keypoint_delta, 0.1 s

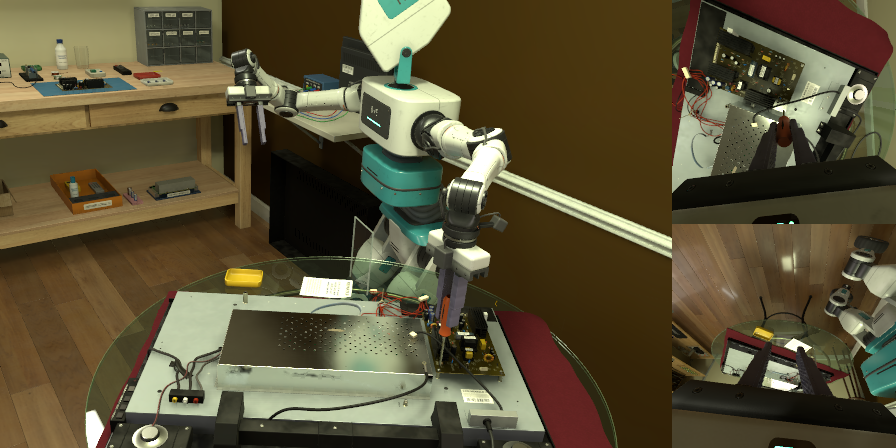R -213 580 1837, 20 82 -54, 93 0 36, 46. L 265 673 1057, 1 100 0, 50 0 -87, 23. Base. Camera 888, 3 42 91, 100 -6 0

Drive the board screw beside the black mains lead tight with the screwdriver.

R500501500500500500500499500 L500506500492500521509500479 B500500500
